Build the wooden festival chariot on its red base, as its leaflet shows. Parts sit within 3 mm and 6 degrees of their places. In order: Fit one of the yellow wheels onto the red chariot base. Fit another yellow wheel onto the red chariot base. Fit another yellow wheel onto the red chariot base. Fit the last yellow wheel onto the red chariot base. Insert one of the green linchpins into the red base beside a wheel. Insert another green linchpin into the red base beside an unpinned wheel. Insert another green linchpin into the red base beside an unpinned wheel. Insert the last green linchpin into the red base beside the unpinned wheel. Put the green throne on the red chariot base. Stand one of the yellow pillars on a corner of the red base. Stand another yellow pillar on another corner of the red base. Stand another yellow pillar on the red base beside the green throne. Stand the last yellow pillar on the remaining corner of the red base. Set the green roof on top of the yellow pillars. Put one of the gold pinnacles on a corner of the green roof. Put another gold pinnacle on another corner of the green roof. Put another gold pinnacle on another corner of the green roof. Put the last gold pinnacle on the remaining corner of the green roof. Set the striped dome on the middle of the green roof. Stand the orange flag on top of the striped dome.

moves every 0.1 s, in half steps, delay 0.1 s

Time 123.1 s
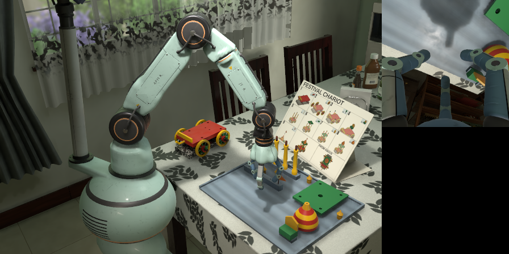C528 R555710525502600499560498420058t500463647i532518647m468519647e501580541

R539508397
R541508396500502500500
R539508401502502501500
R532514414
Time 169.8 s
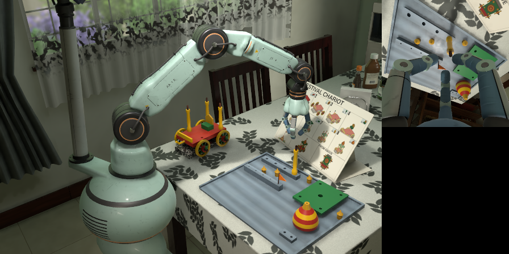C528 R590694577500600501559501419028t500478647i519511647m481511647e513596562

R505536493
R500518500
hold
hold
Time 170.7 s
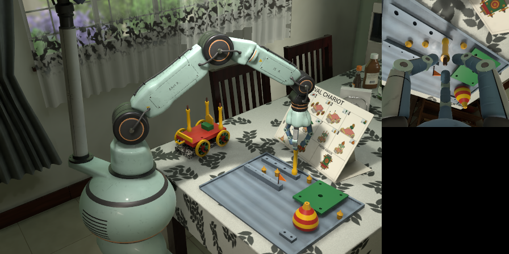C528 R591703576500600501559500419028t500478647i519511647m481511647e516599563

R498548499
R500544500
R500536500
R500524500
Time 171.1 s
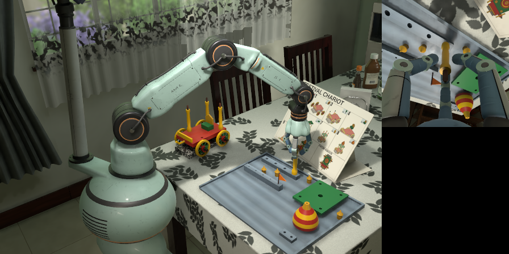C528 R591712576500600501559500419028t500478647i519511647m481511647e519604563

R498512499
hold
R500500500
hold
Rt500505500i496497500m505497500
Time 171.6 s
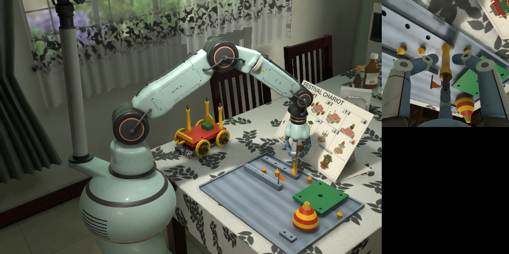C528 R591714576500600501559500419028t500478647i519511647m481511647e519605563

hold
Rt500505500i496498500m505497500
Rt500505500i495498500m505497500
Rt500505500i495498500m505497500
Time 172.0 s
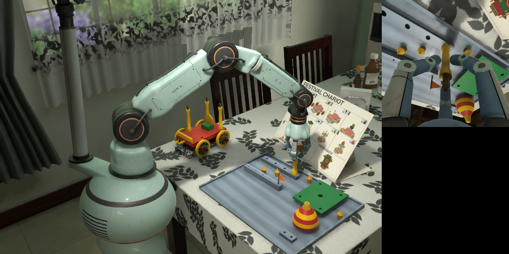C528 R591714576500600501559500419017t500484647i515508647m486508647e519605563

Rt500505500i496497500m505497500
Rt500505500i495497500
Rt500503498i496497497m505497497
Rt500505496i492495495m508495494
hold
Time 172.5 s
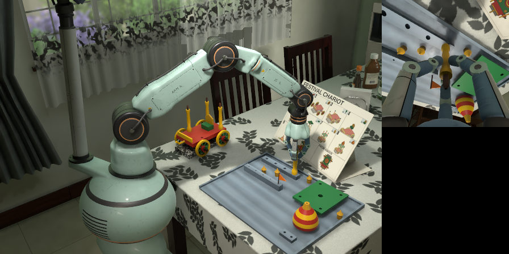C528 R591714576500600501559500419011t500487647i512507647m488507648e519605563

Rt500505497i493496496m508496496
R500492500m507496497
R500482500
R500470500
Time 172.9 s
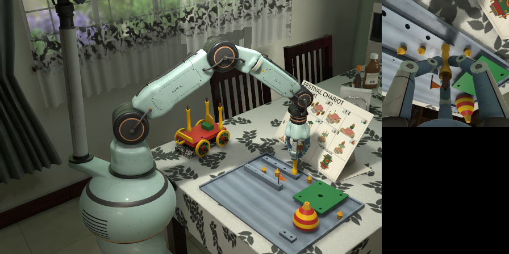C528 R591713576500600501559500419010t500486646i512507646m489506647e519604563

R500464500
R500468500
R500478500
hold
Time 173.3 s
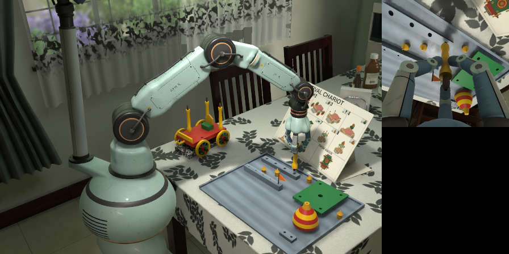C528 R591706576501600501559500419010t500486646i512507646m489506647e517600563

R500496500
hold
hold
R491498507
R476494516
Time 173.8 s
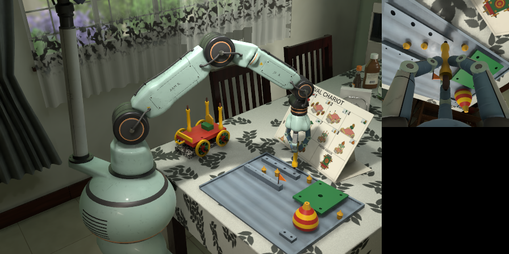C528 R591705576500600501559500419010t500486646i512507646m489506647e516600563

R455488531
R434482544
R412476559498498499500
R400474567
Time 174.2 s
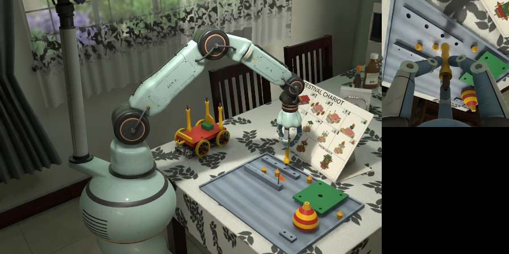C528 R579702584501600501559500420010t500486646i512507646m489506647e507590568

R403476566500498500500
R410480560
R429484546
R447488534
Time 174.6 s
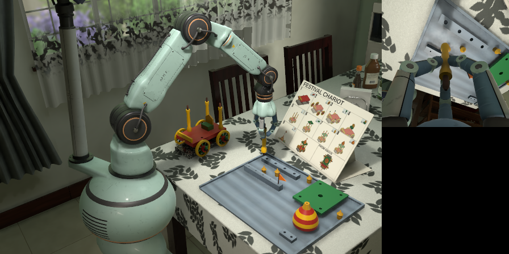C528 R559697598502600500560499420010t500487646i512507646m489506647e494581572

R449490535501498503500
R444490540
R436490545500498500500
R431488547
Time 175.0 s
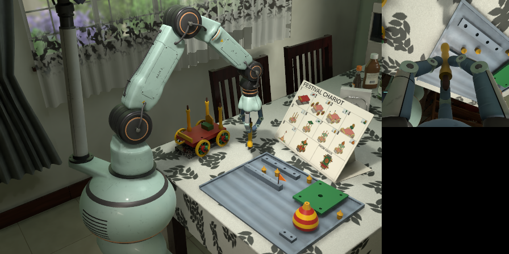C528 R547695606501600500561499421010t500487646i512507646m489506647e486577574

R440490540
R452492532
R446492536499498502500
R433490546
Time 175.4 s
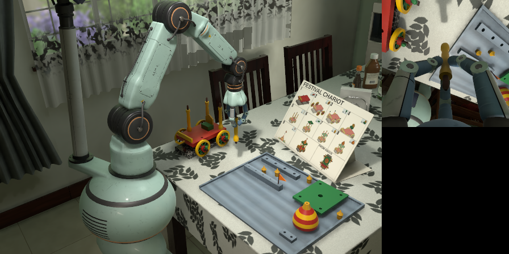C528 R534693614502600500562499421010t500487646i512507646m489506647e479573576

R418490555m508497496
R410490560500498500500
R407492561
R415494558
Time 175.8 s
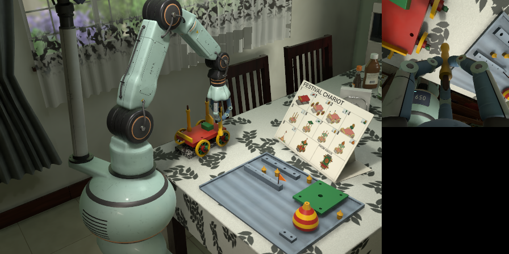C528 R516691626502600499563498422010t500487646i512507646m489506647e470571579

R428502548
R445510538502498501500
R469520522
R488524508
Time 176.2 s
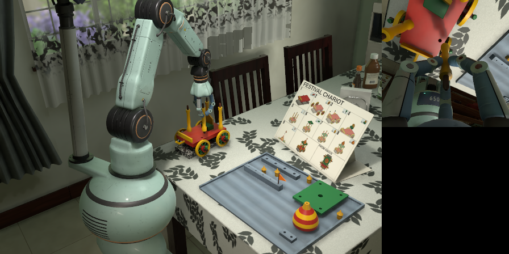C528 R501692636502600500564499423010t500487646i512507646m489506647e467571582

R497516501
hold
hold
hold
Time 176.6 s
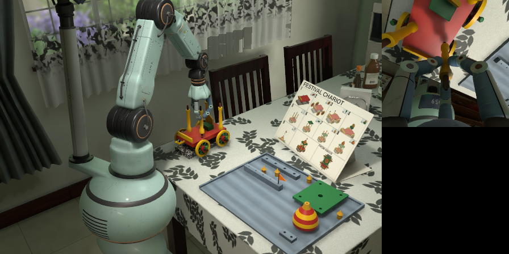C528 R500695636502600500564499423010t500487646i512507646m489506647e467572583

R500508500
R500516500
R500518500
R500516500
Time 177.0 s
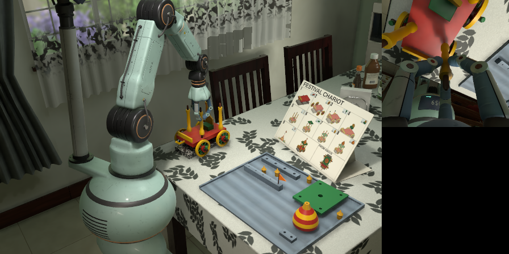C528 R500698636502600500564499423010t500487646i512507646m489506647e468573585

R500516500
R500516500
R500512500
R500508500
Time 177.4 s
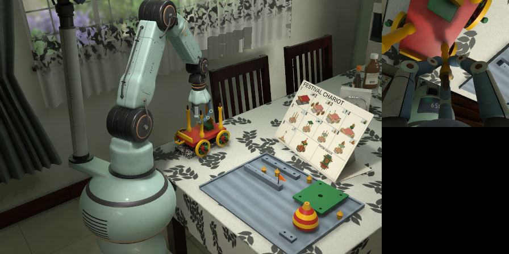C528 R500701636502600500564499423010t500487646i512507646m489506647e469575586

hold
R500502500
hold
hold
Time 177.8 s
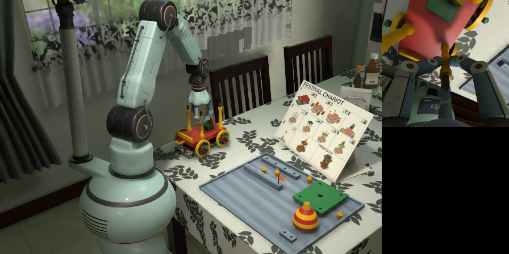C528 R500701636502600500564499423010t500487646i512507646m489506647e469575587

Rt500503499i494498497m505497497
Rt500501500i498499499m502499499
Rt500499500i501500500m499501500
Rt500497500i503501500m497502500
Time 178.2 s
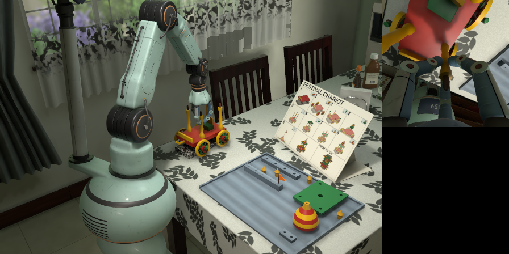C528 R500701636502600500564499423012t500486646i512507646m488507647e469575587

Rt500495500i505503500m496503500
Rt500492500i507504500m492505500
Rt500494500i505503500m494503500
Rt500497500m496502500
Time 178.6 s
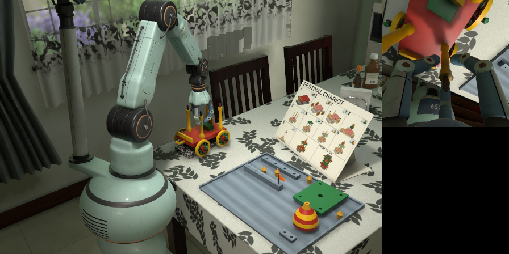C528 R500702636502600500564499423026t500479646i518510646m482511647e469575587

hold
hold
R500488500
R500472500
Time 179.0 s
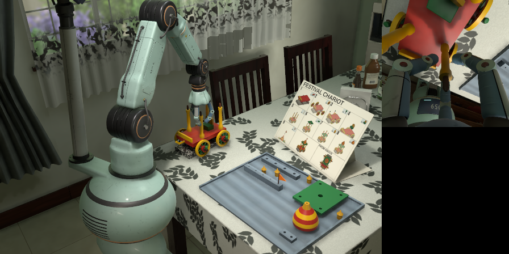C528 R500701636502600500564499423028t500478646i519511646m481511647e469574586

R500450500
R500436500499500502500
R500444500
R502464501
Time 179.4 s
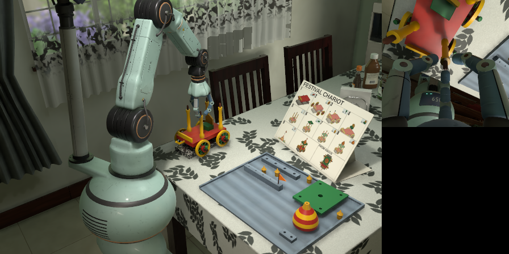C528 R500689636501600500564500423028t500478646i519511646m481511647e466570580

R502482501500500500500
hold
hold
hold
R508496490500496500500t500488500i510506500m490506500
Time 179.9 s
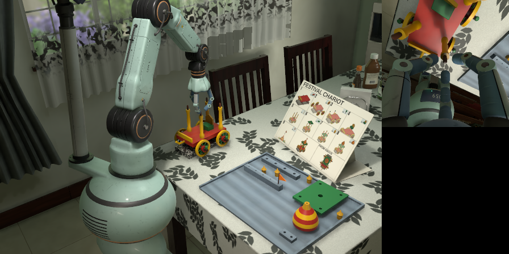C528 R501686636501600500564500423028t500478646i519511646m481511647e465569579

R520490478500492500500t500476500i521512500m479512500
R539478460500484500500t500466500i530518500m470517500
R554468443500476500500t500466500i531518500m469518500
R571460428499470502500
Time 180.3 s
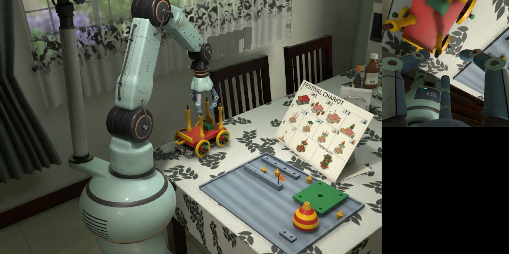C528 R507683630501600501571500429079t500451647i541523647m459523648e465567573

R582456417499464502500
R590458410498460499500
R589464407498462499500
R585478410498464499500
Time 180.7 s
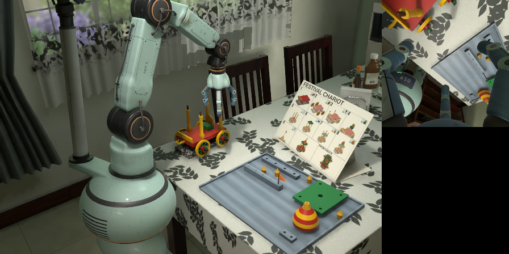C528 R525674611500600501587500451116t500434647i557533647m443533647e467565565

R576494421498466499500
R560506439498474499500
R549510451498480499500
R549514451498478499500
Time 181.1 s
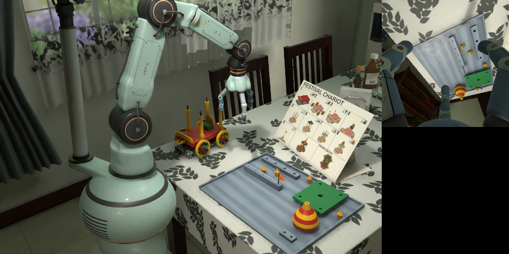C528 R540673596500600501596500472116t500434647i557533647m443533647e473567563

R557518442498474499500
R568522431498472499500
R571524428500470500500
R561520437500474500500
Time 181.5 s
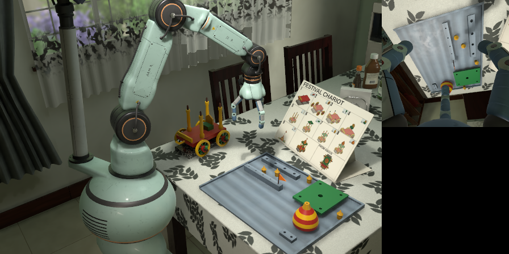C528 R553677582500600500600500492116t500434647i557533647m443533647e483571561

R550516449498478499500
R546520452499478497500
R551526446501478498500
R562538435500474500500
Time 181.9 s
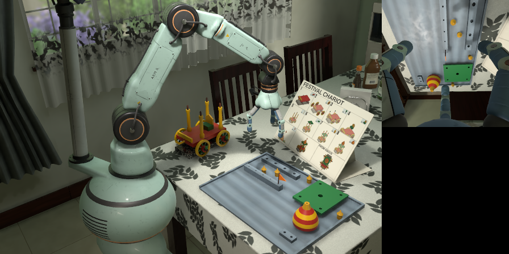C528 R565681570500600500600500510116t500434647i557533647m443533647e493576558

R569552429498470499500
R568564431498470499500
R565570434501472498500
R561572437501474498500
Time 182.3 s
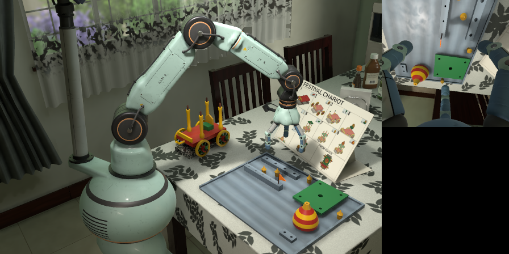C528 R579693555499600500595501531116t500434647i557533647m443533647e508587553

R560572439499474497500
R560572439499474497500
R558572440501476498500
R552570448500478500500
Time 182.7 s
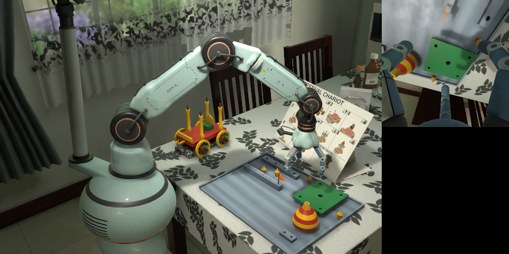C528 R593709541499600500587500549116t500434647i557533647m443533647e521603545

R544566458498482499500
R526552474499490497500
R508536492
R500518500
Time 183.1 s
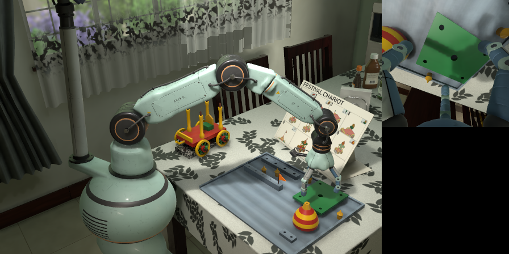C528 R600722533499600500581501559116t500434647i557533647m443533647e527615541

hold
hold
R499500502500498500500
hold
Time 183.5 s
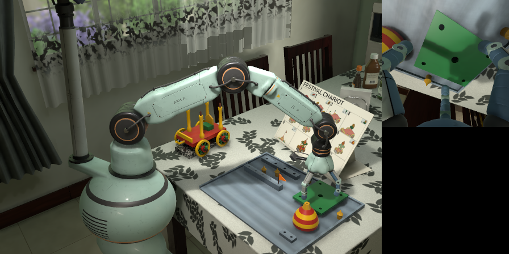C528 R600723533500600500581500559116t500434647i557533647m443533647e527615542

R500500500
Ri506504501m493504500
Ri507504500m492505500
Ri507505500m492505499
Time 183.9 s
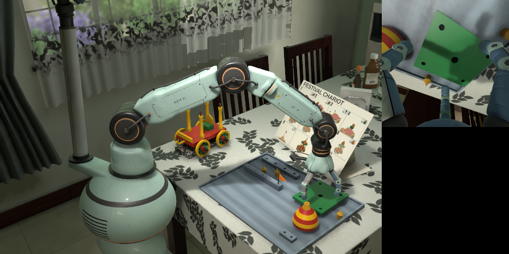C528 R600723533500600500580500559124t500434647i562536647m437536647e527615542

Ri508505499m492505499
Ri508505498m492504498
Ri508504498m492504498
Ri507504498m494504498
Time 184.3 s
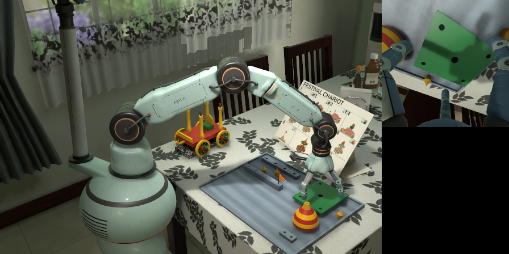C528 R600723533500600500581500559138t500434647i571541646m428541646e527615542

hold
hold
hold
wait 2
R500512500
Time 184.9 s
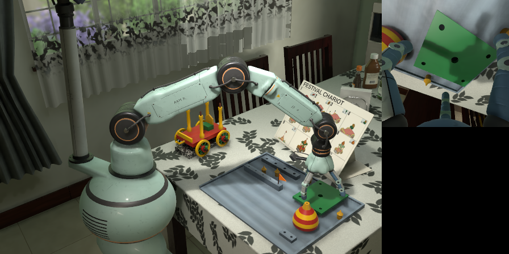C528 R600723533500600500581500559142t500434647i576544644m424544644e527615542

R498526499
R498540499
R501548498
R500544500
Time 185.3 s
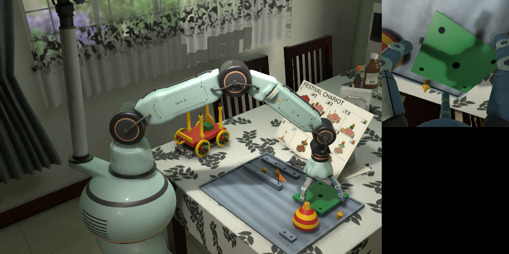C528 R600731533500600500581501559142t500434647i576544644m424544644e529620541

R500532500
R500516500
hold
hold
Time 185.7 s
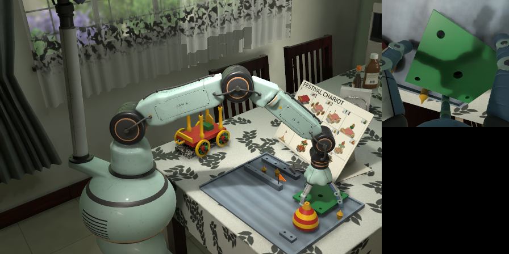C528 R600735533500600500581500559142t500434647i576544644m424544644e530623541

R498500499t500497500i491495502m509494502
hold
Rm504497502
Ri499500501
Rt500499500
hold
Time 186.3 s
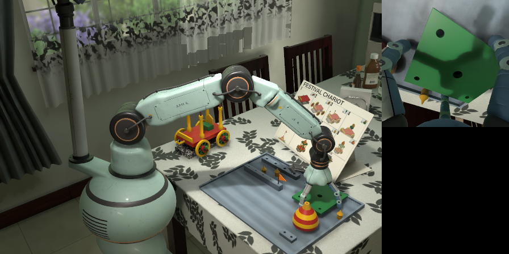C528 R600735533500600500581500559141t500431647i572540646m427541645e530622541

Rt500499501i490495503m510496504
Rt500512503i473486506m526486507
Rt500528502i455475503m545475505
Rt500538498i442469497m559469499
Ri442473496
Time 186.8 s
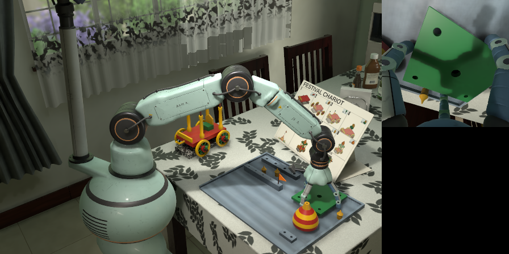C528 R600735533500600500581500559127t500439649i568533647m430534647e530622541

Rm558475498
Rt500520498i439480495m560479497
Rt500513499i438485495m563482496
Rt500509499i439490496m562486497
